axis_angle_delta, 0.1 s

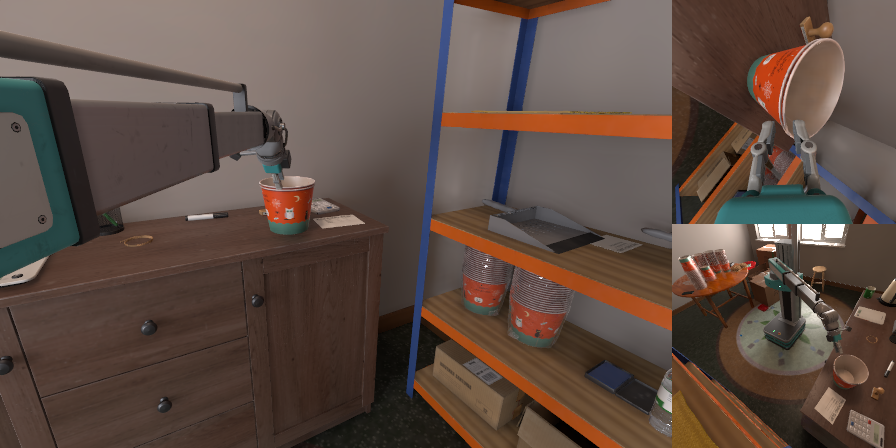R 606 856 170, 36 56 -74, 41 62 67, 20. Camera 309 7 347, 46 83 -32, 88 -48 1

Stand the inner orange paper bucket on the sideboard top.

position: 0.0 0.1 -0.1; rotation: -0.81 0.58 0.03 0.4
